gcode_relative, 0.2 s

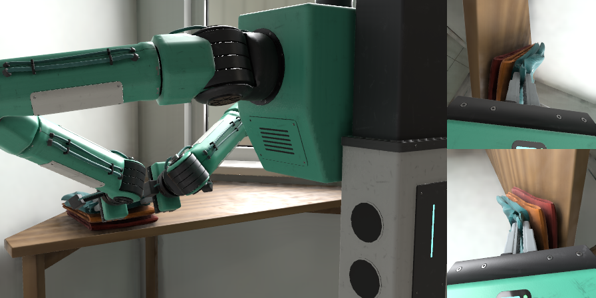R 489 194 68, 91 5 -40, -40 0 -91, 6. L 483 315 68, 91 -7 -40, 40 0 92, 7. Base. Camera -726 777 347, 83 -55 -12, -56 -83 1

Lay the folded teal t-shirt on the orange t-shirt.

T1 G91 G1 X2.4 Y-0.2 Z3.8 A0.0 B0.2 C0.0 S40.4
T2 G91 G1 X3.1 Y0.2 Z4.2 A0.2 B0.5 C0.0 S39.9
